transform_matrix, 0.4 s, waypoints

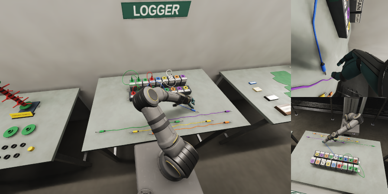R 391 -291 910, -41 -57 -71, 81 -58 0, 14, tips 13 21 104, 12 58 105, 5 36 62. Base. Camera 16 147 1545, 63 -10 -77, -16 -99 0
matrix: 0.411 0.814 -0.410 0.391 0.577 -0.580 -0.575 -0.291 -0.706 0.000 -0.708 0.910; gripper: 0.014; thumb: 0.013 0.021 0.104; index: 0.012 0.058 0.105; middle: 0.005 0.036 0.062
base: 0.000 0.000 0.000

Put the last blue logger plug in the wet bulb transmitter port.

matrix: 0.403 0.822 -0.402 0.384 0.582 -0.569 -0.581 -0.300 -0.706 0.000 -0.708 0.859; thumb: 0.013 0.020 0.104; index: 0.012 0.057 0.105
